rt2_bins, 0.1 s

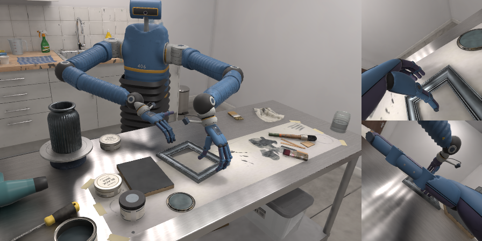R 759 335 11, 13 40 -91, 52 75 40, 80, tips 143 16 43, 23 111 142, 6 111 142, -11 112 137. L 943 574 44, 5 -12 -99, -53 -85 7, 80, tips 15 6 142, 23 -89 142, 6 -89 142, -10 -90 138. Camera 1889 616 647, -90 -16 -42, -20 98 6

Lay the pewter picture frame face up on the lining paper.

0 129 128 127 128 128 128 79 128 128 128 128 128 128 128 128 128 128 128 128 129 128 126 128 128 128 80 128 128 128 128 128 128 128 128 128 128 128 128
